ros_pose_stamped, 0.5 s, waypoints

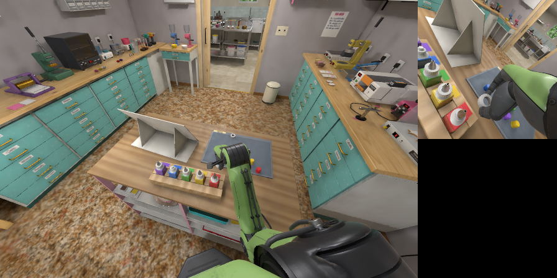R 462 -177 171, 1 0 -100, 100 -9 1, 16, tips 15 25 124, 15 67 125, 7 45 63, -10 43 55. Base. Head -17 46. Camera 127 -24 709, 66 -21 -72, -30 -95 0
pose: {position: {x: 0.4618, y: -0.1766, z: 0.1711}, orientation: {x: 0.739, y: 0.674, z: 0.002, w: 0.004}}
gripper: {position: 0.0159}
thumb: {thumb_x: 0.0146, thumb_y: 0.0250, thumb_z: 0.1244}
index: {index_x: 0.0147, index_y: 0.0670, index_z: 0.1250}
middle: {middle_x: 0.0068, middle_y: 0.0448, middle_z: 0.0635}
ring: {ring_x: -0.0099, ring_y: 0.0425, ring_z: 0.0555}
base: {forward: 0.0000, left: 0.0000, turn_left: 0.000}
head: {pan: -0.301, tilt: 0.801}

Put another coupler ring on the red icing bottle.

pose: {position: {x: 0.4352, y: -0.1468, z: 0.1675}, orientation: {x: 0.695, y: 0.719, z: -0.001, w: 0.000}}
gripper: {position: 0.0006}
thumb: {thumb_x: 0.0159, thumb_y: 0.0360, thumb_z: 0.1217}
index: {index_x: 0.0162, index_y: 0.0562, index_z: 0.1224}
middle: {middle_x: 0.0067, middle_y: 0.0444, middle_z: 0.0638}
ring: {ring_x: -0.0099, ring_y: 0.0422, ring_z: 0.0561}
